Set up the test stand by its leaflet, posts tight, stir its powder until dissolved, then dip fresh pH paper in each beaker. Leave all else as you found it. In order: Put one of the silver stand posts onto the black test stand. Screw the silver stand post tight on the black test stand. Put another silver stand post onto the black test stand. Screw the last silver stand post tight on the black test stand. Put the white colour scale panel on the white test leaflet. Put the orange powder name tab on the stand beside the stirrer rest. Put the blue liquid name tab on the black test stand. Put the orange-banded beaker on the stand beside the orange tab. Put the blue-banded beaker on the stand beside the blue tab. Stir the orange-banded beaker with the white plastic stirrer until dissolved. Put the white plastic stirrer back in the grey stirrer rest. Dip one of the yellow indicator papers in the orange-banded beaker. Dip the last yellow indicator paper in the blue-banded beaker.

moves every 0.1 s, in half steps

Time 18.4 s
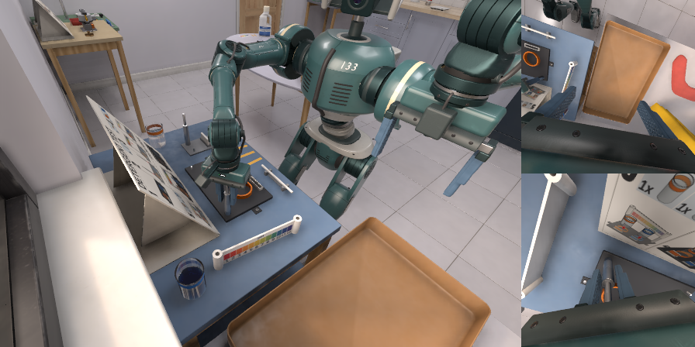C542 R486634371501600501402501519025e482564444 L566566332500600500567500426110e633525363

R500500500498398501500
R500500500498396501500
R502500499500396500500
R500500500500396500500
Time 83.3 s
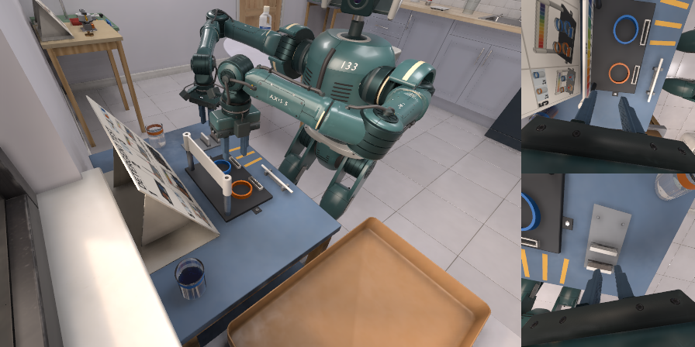C542 R458632464500600501406500535023e462562538 L493606385498600500588501548039e560565359

R492514480500406500500e490492474 L599500461501516498500
R492514480500408500500 L600502463501516498500
R494512481500408500500 L599504461501518498500
R495510485500412500500 L599506461501518498500
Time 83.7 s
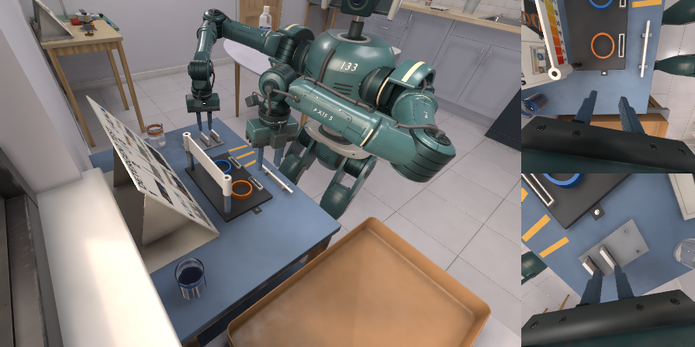C542 R457635460500600501406501466023e460561533 L515606377499600500593501537039e579568347

R496508489499430498500 L600510463499518498500
R496504493499452498500 L600512463500518500500e604506477
R499502496500476500500e498496494 L599512461502518499500
L597514462501516498500
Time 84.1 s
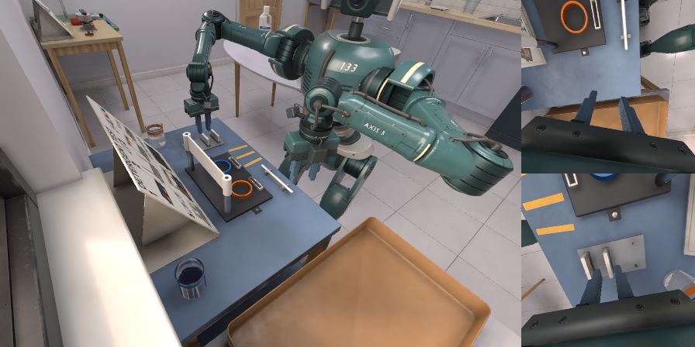C542 R456635458500600501420501439023e459562531 L536608369498600500597501524039e602570342

L588516467501516498500
L575518473499516498500
L552512480500514500500
L531508486500508500500
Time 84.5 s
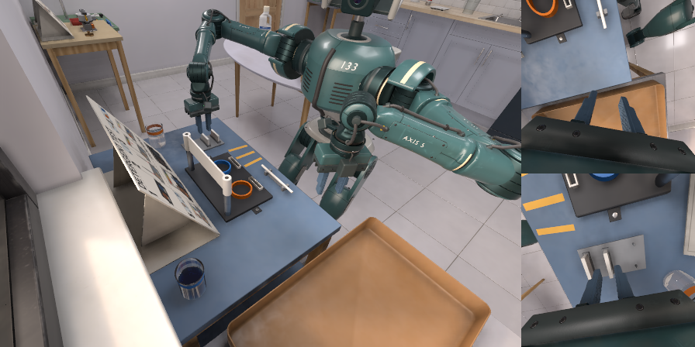C542 R456635458500600501420501440023e459561530 L551611363498600500599501513039e621572343

L515504493499504498500
hold
hold
hold
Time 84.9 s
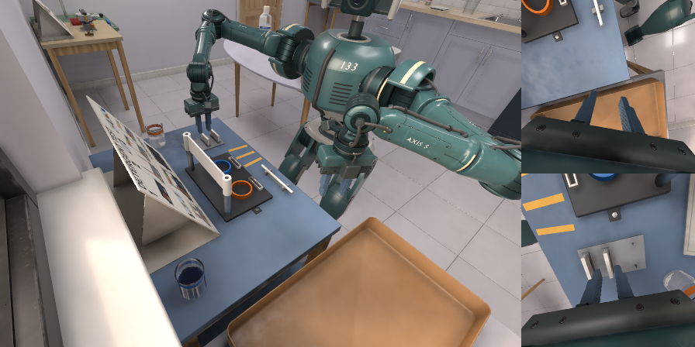C542 R456635458500600501420501440023e459561530 L552612363499600500599501512039e623572343

R500516500
R498530501498500501500
R498532501
R500528500
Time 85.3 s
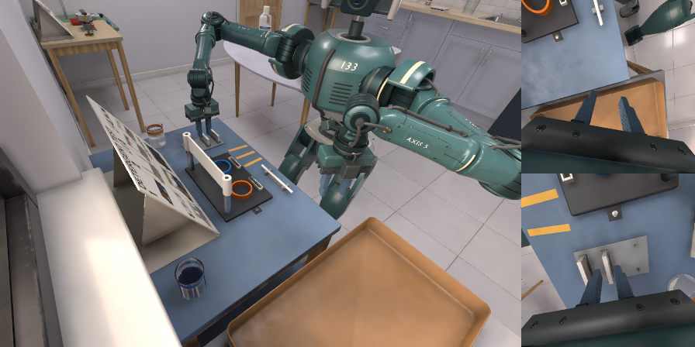C542 R456641458500600500420500440023e458563530 L552612363499600500599501512039e623572343

R500522500
R500516500
R500510500
R499506498
